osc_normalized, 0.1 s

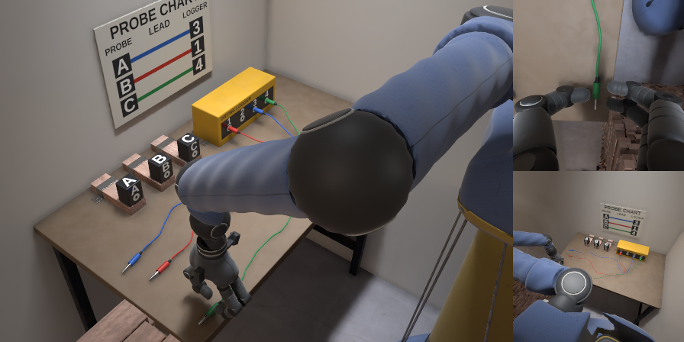R 532 -506 33, 1 1 -100, -7 100 1, 24, tips 0 -24 159, 15 23 160, -15 23 160. Base. Camera 962 -32 979, -57 -49 -66, -66 75 1

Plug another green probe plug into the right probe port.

[0.002, -0.003, -0.058, 0.000, 0.000, 0.000, 0.75, 0.000, 0.031, 0.000, 0.000, -0.025, 0.000, 0.000, -0.027, -0.002, 0.000, 0.000, 0.000]
